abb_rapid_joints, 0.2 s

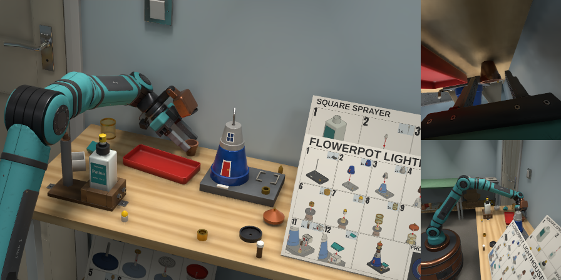R joints -16 31 80 -54 76 107, 954 68 41, 22 -76 -62, 96 28 0, 58. Camera -545 -969 1069, 73 47 -49, 56 -82 5
MoveAbsJ [-15.6,31.2,80.4,-54.1,76.4,107.2], vmax, fine, tool0;
g_MoveTo 58.3;

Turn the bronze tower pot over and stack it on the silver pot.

MoveAbsJ [-15.5,31.4,80.6,-54.2,76.1,107.4], vmax, fine, tool0;
